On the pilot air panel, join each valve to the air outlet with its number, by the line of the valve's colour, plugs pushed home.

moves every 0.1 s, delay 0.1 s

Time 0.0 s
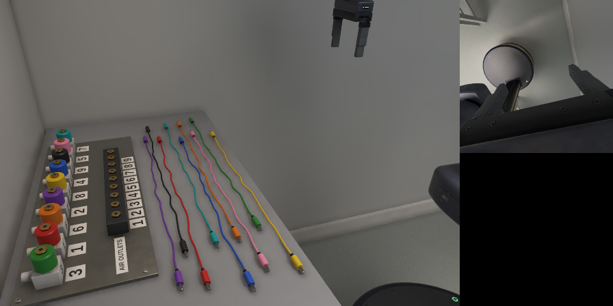C528 R577554500501600499474501597110e626472436

hold
R493499491499503499500
R483498478498507496500
R472498464496512493500
R465497454494516491500
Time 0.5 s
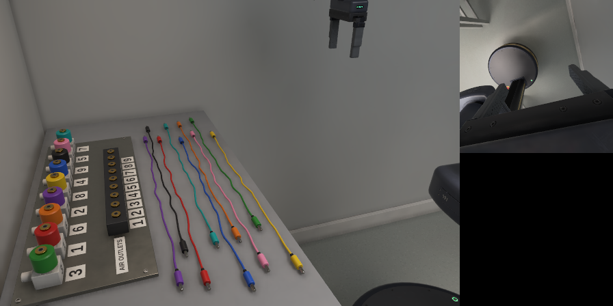C528 R572553494505600497482504598110e625472436

R463497447494518490500
R464497443494518490500
R467497440493519490500
R471496439493519490500
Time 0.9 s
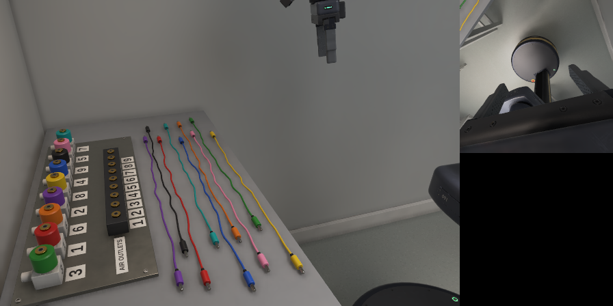C528 R556552470518597486510513599110e615475434

R475496436492520489500
R480497436492520489500
R484496433492520489500
R489496431492520490500
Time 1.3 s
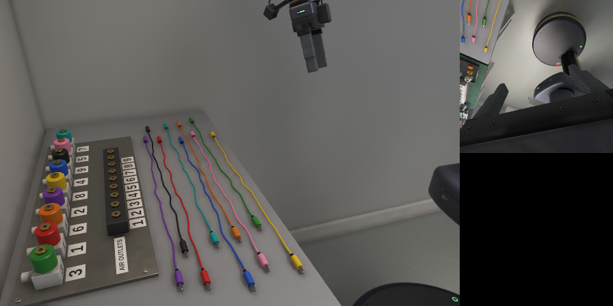C528 R546551446526592471538517591110e606477430

R494496433493520490500
R498496431493520489500
R503496433492519490500
R507496433492519490500
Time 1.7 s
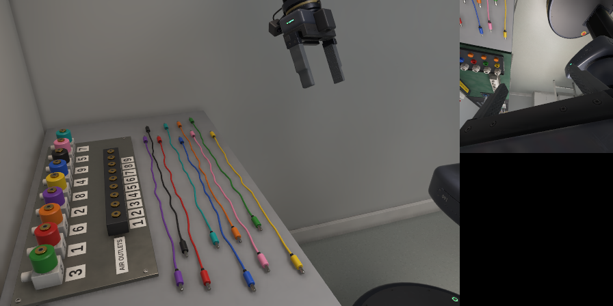C528 R543549412530583453568516571110e604477423

R510496432493520490500
R511496433493519490500
R512496435493519490500
R512497436493519491500
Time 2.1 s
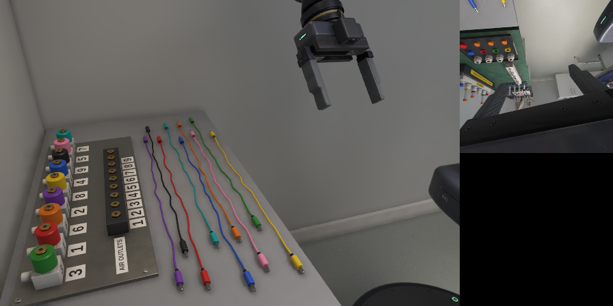C528 R548548383527573437587509548110e609474416

R510497443494516492500
R508497455495513493500
R505498471496509496500
R502498490498504499500
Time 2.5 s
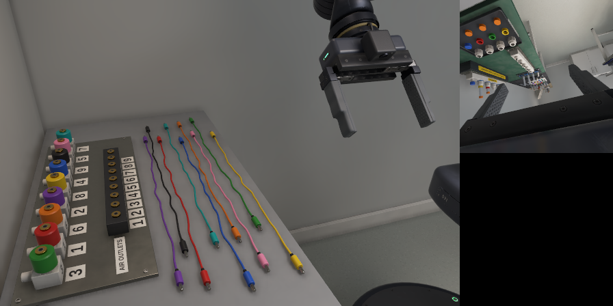C528 R552547360521565427596500527110e615472410

hold
hold
R500500501
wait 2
B503495501
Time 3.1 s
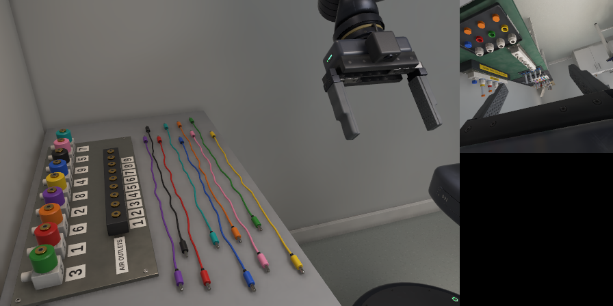C528 R552547358519564426597500525110e616472410

B508487501
B514478502
B519470503
B523463504
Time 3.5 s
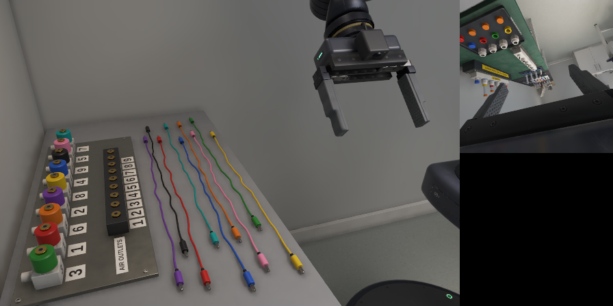C528 R548547362520565426597500525110e612472414

B527456504
B530452505
B533448506
B535444506
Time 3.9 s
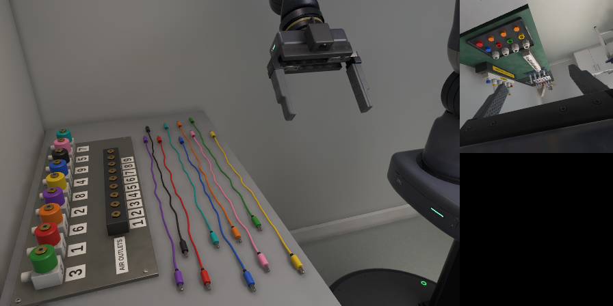C528 R533547376521564426596500527110e596472429

B535443505
B534444505
B534445506
B533447506
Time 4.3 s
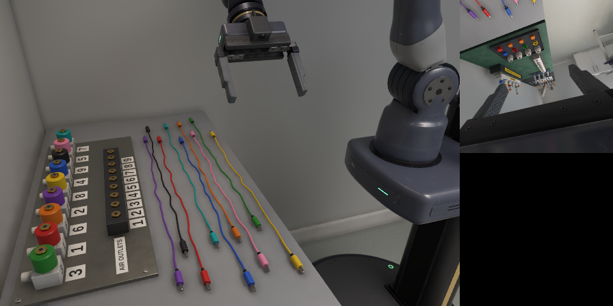C528 R514547391522564427596500528110e574472447

B530453505
B527458504
B522464504
B517472503
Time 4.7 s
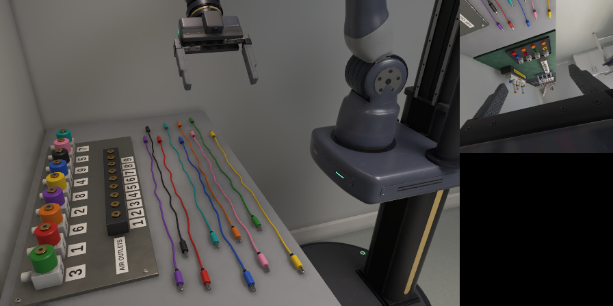C528 R496547407523564427595500530110e555472463

B513479502
B508488501
hold
hold
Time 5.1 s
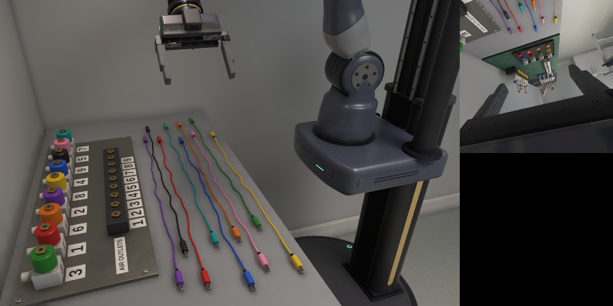C528 R485547416524564427595500531110e547472471

hold
hold
hold
hold
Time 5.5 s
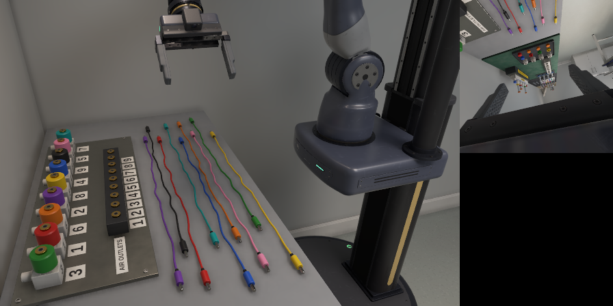C528 R486547415524564427595500531110e547472470

R501504501e500505500
R501511501e500511500
R500517500e500517500
R500522500e499521500
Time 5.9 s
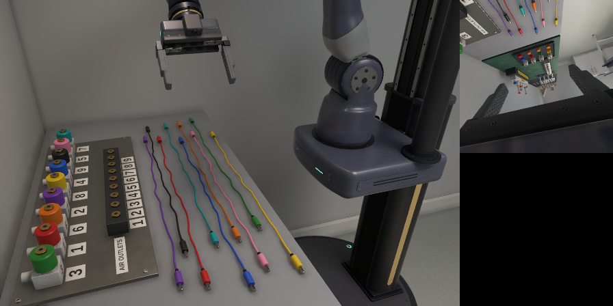C528 R486549415524564427595500531110e547474470

R500526500e498522500
R501524501e499521500
R501519501e500520500
R501519501e501520500
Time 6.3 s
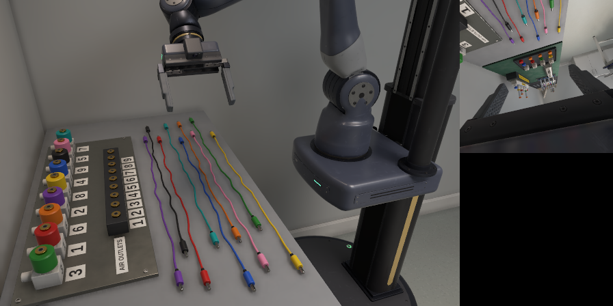C528 R486561415524564427595500531110e546484470

R500519500e500520500
R500520500e500520500
R500519501e500520500
R501520501e500521500
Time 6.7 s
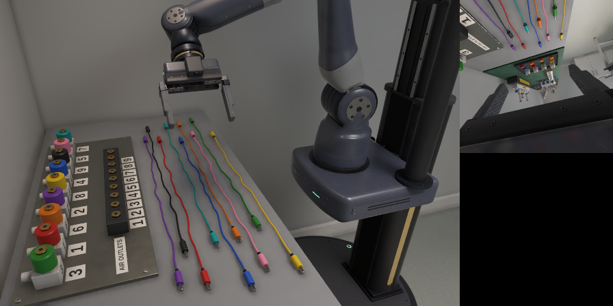C528 R486570415524564427595500531110e546492470

R501518501e501520500
R501519500e500520500
R500519500e500520500
R500516500e501520500
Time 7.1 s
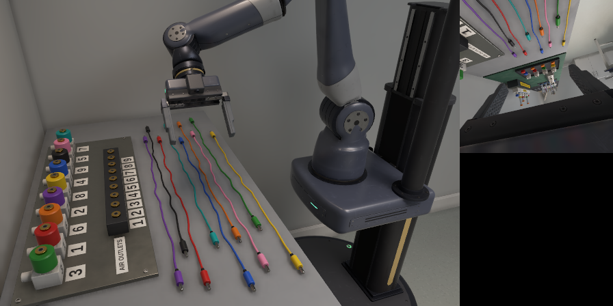C528 R486579415524564427595500531110e546501470

R500509501e503515501
hold
hold
hold
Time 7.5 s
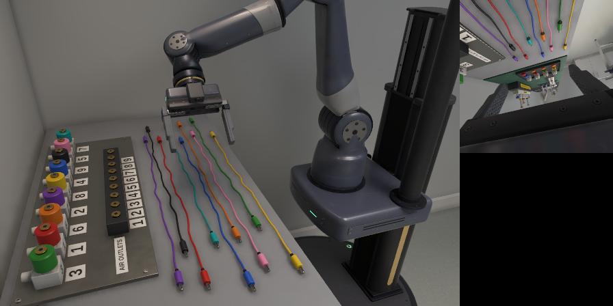C528 R486582415524564427595500531110e547508470

hold
hold
R495507486500500500460
R489514470500500500460
R484520458500500500460
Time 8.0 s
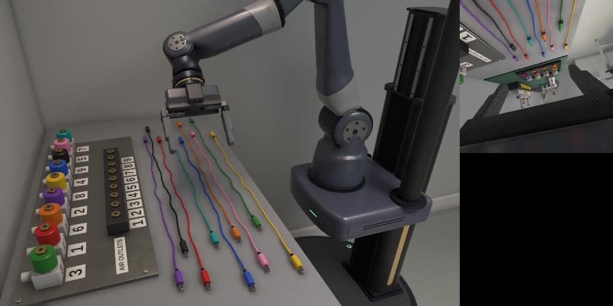C528 R485583413524564427595500531106e545508470

R481525451499500500460
R481529449499500500460
R482531449500501500460
R489533454500501501460
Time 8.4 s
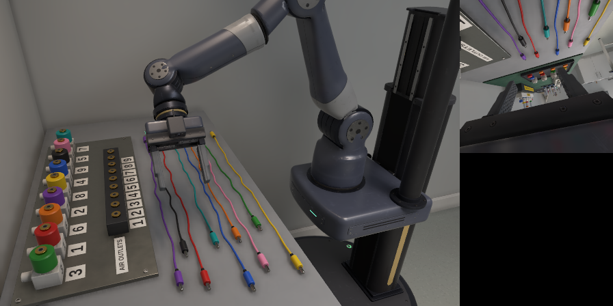C528 R478592395524564427595499531074e532515460

R496534462499501501460
R501529472
R503523481
R503512490
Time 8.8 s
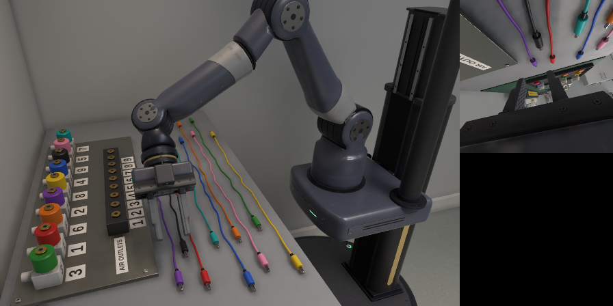C528 R474608375524564427595500530034e523523449

R502504497500500500500
hold
hold
hold
hold
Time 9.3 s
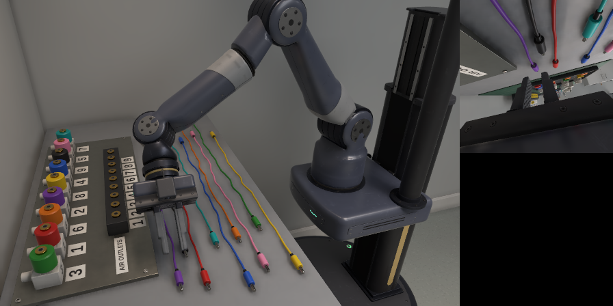C528 R475612372523564427595500530021e522525447

hold
R501498502
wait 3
R502506493
R504512486
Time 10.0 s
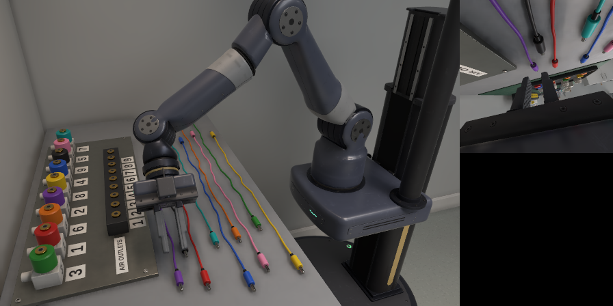C528 R475611373523564427595500530021e522525448

R505514484500499500500
R505512486
R504509490
R504506493500500500479
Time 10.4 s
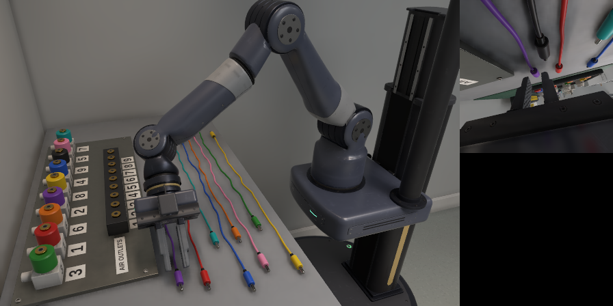C528 R476616367524564427595500531021e520528443

R502503497
hold
hold
R500497501500500501500
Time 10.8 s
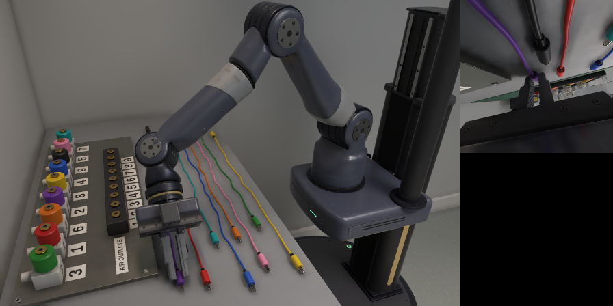C528 R478619364524564427595500531011e520529442

R499485502502497505500
R499470505504492509500
R496463511506487514500
R492463516507484519500
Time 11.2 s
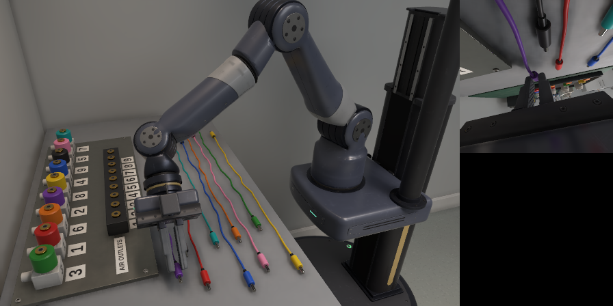C528 R477613365523568431593505536011e523526443

R489466519508483521500
R488468521509482521500
R488471521509483521500
R488472521509483522500
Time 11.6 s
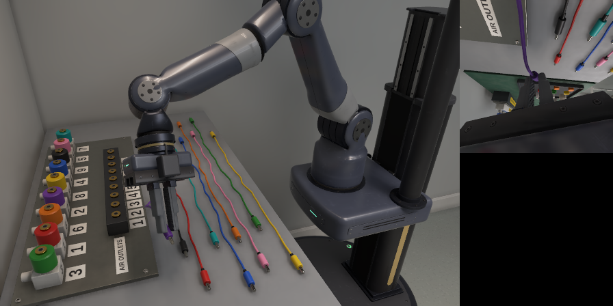C528 R472598373516582445575526561011e530520447

R487473521509482522500
R487478521509483521500
R485482522509483521500
R484486521509483521500
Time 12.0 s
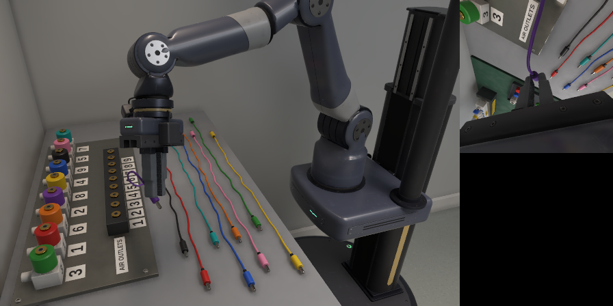C528 R466587382500591459545537581011e536515450

R482490522509482521500
R482495522509483521500
R481499523509483521500
R480504523508483521500
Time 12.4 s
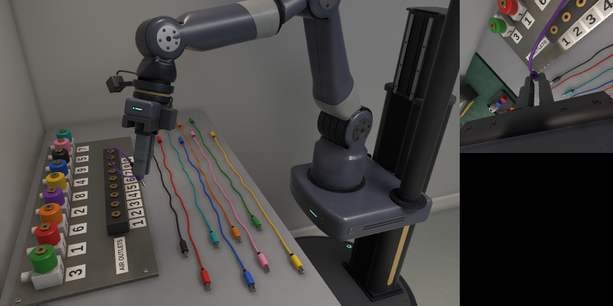C528 R458583391480593469509534594011e540512454

R478508523508483521500
R477511523509483522500
R478514522509483521500
R479518521508484520500
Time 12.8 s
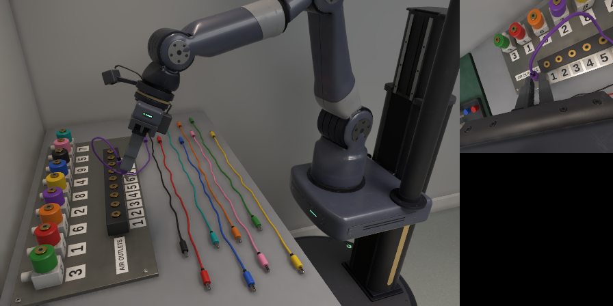C528 R448586401459587472475519595011e543510457

R483525515506488516500
R489529509504492510500
R494528503502495505500
R497523501501498503500
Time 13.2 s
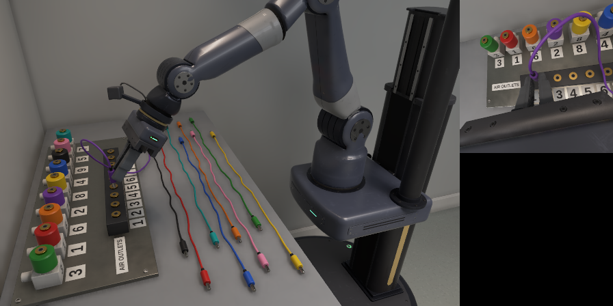C528 R441597407445578470454502589011e540511458

R499514501
hold
hold
hold
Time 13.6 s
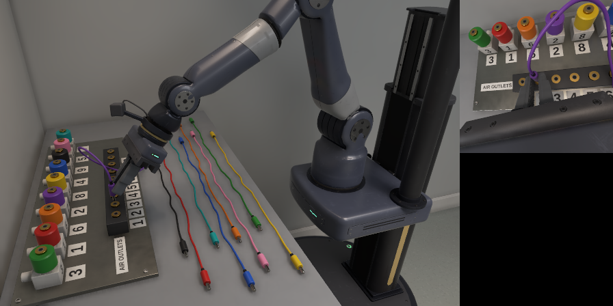C528 R440604407443577470453500588011e537513457

R501502501
R501505501
R500506501
R500506501
R501509501
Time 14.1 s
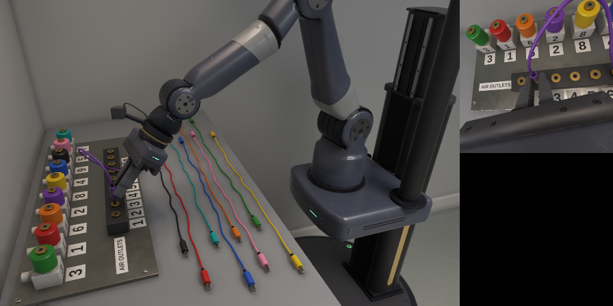C528 R440605407443577470453500588011e536513456

R501512501
R501515501501500499500
R501517501
R501516501
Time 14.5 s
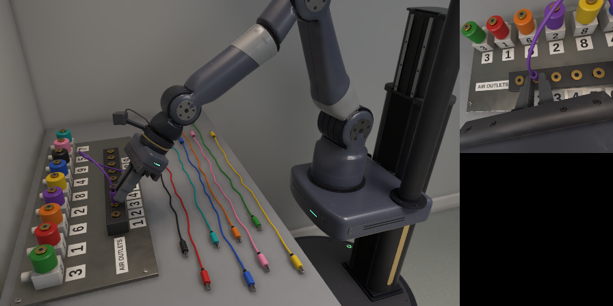C528 R440608407443576469453500588011e535514455

R501511501
R501505501
R501498501
R501497501
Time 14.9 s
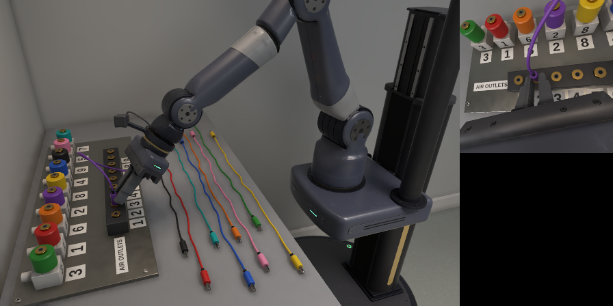C528 R440609407442576469453500588011e534515455

hold
hold
R501497501500500500510
hold
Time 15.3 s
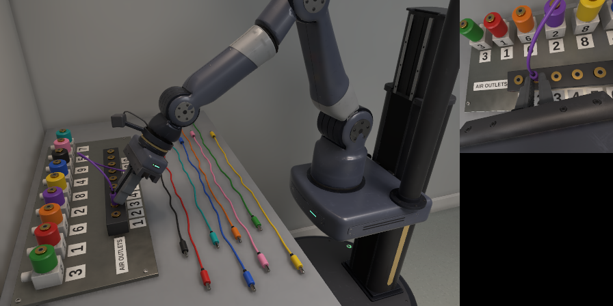C528 R440609407444577470453500588011e534515455

R501498501
hold
R505493503501498499500
R514482508504496498500
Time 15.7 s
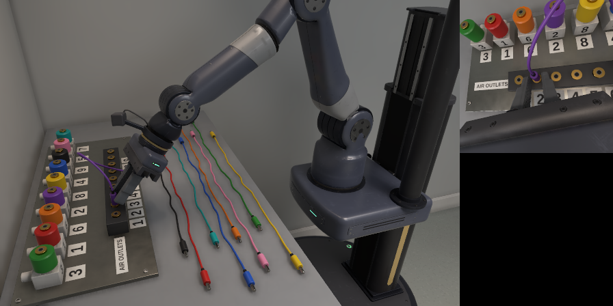C528 R440609407444577470453500588021e535514455

R522470515509494497500
R527462522513492495500
R524463530517489493500
R515472538520486491500
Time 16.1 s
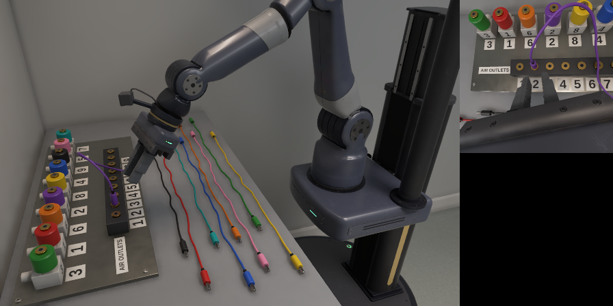C528 R449597413450583476445491583021e545509461

R504484543522485490500
R497493544522485491500
R493497546523485491500
R491498547523485491500
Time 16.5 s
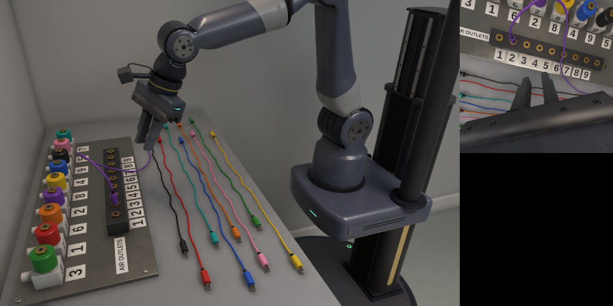C528 R452588431465594494426477563021e547508464

R491500546523485490500
R491502544523485490500
R491503545524484491500
R491505543523485491500
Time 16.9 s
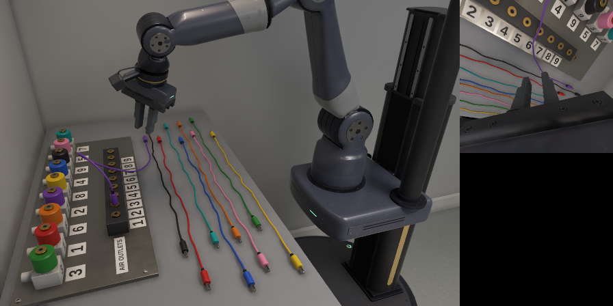C528 R448588448476596517412472538021e538511464

R491508542523485491500
R492511540522485491500
R492516539522485491500
R492522538522485492500
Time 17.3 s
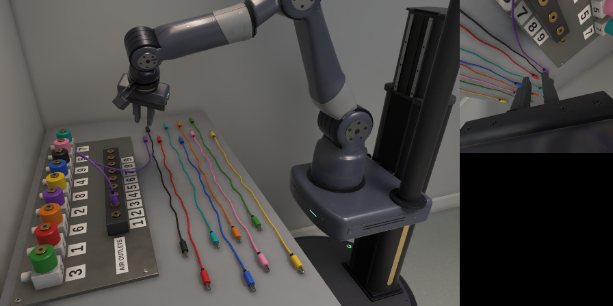C528 R443592469482586547402479503021e531515463

R491528537522485492500
R491531535519487493500
R492531531515490494500
R494526524510493496500
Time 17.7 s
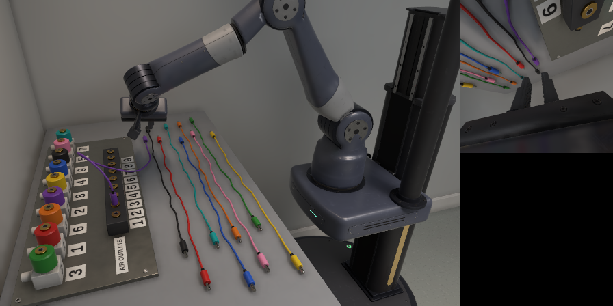C528 R439603485480570568403494477021e523520463

R496518515505496498500
R499508506
hold
hold
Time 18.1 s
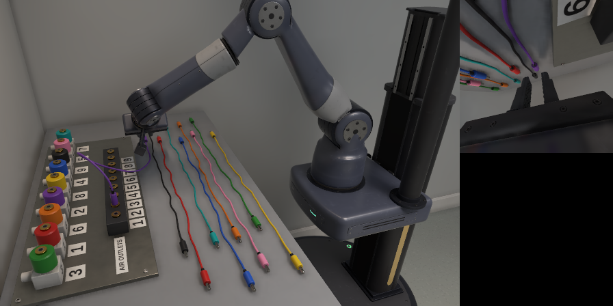C528 R437611492478564573405501470021e517524463

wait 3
R501500500
hold
hold
R501499500
hold
R500500502
R498506509
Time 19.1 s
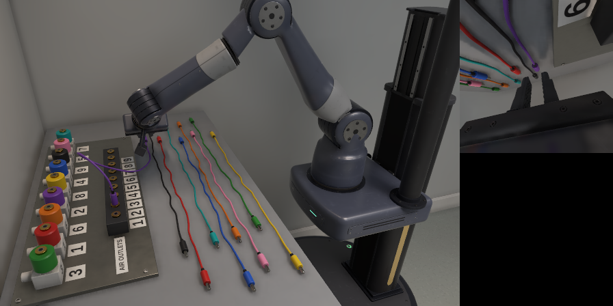C528 R437611492478565573405501470021e517524463

R496512516500499500500
R496514518
R496512516
R497510513
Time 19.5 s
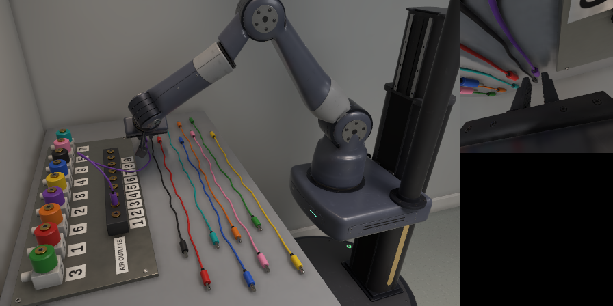C528 R435617498477565573405501469021e515526465

R498506509500500501479
R500503505
hold
R500501500
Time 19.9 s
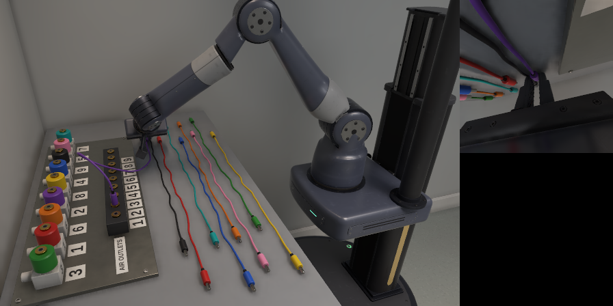C528 R435619502477564573405500469011e513527467

R500499500
R499487499496501500500
R496473496491503500500
R489464490484505501500
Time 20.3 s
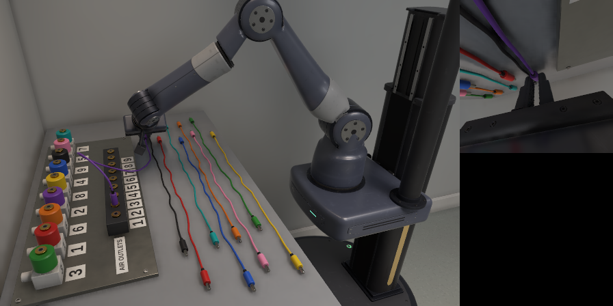C528 R434615501478567571404499471011e514526468

R481461483478507501500
R476463478475509501500
R475467476474509501500
R474468475473509501500
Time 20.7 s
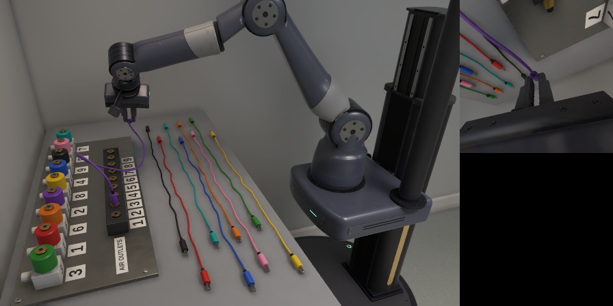C528 R425599493484587547402490484011e516524471

R474468475473509501500
R474468472473509501500
R477471469474509502500
R482474462473509502500
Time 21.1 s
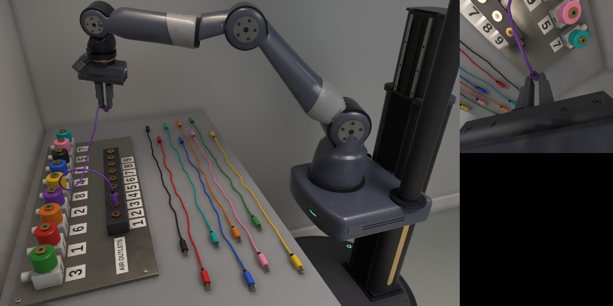C528 R414586481487599511401486502011e507533474

R487479455474508501500
R491487448476508501500
R493494442478508501500
R497501440482506501500
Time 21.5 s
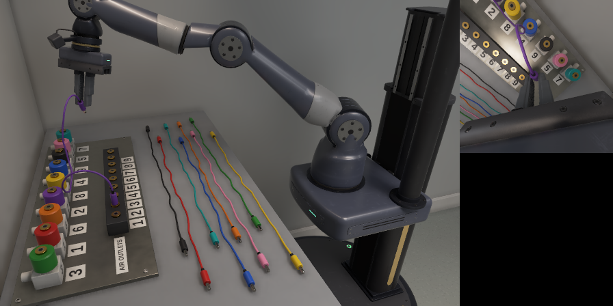C528 R408578463485597480402488518011e499543475

R500507440485505501500
R504509440486505501500
R506509440487505500500
R506510441487505500500
